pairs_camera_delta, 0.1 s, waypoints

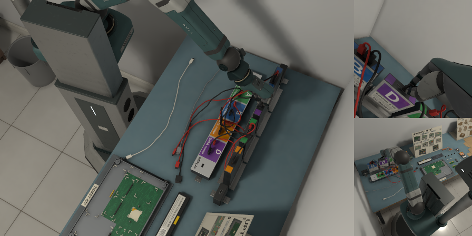R 294 -56 1410, 13 48 87, 87 36 -33, 0, tips 14 42 124, 16 58 127, 7 45 63. Base. Camera 1431, -7 -44 -89

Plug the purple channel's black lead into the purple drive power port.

position x=+0 y=+1 z=+3 rotation rx=-0.5 ry=-1.3 rz=-0.8 grip=+1 thumb thumb_x=+5 thumb_y=+32 thumb_z=-17 index index_x=+7 index_y=-40 index_z=-22 middle middle_x=+0 middle_y=+0 middle_z=+0 | base forward=+0 left=+0 turn_left=+0.0
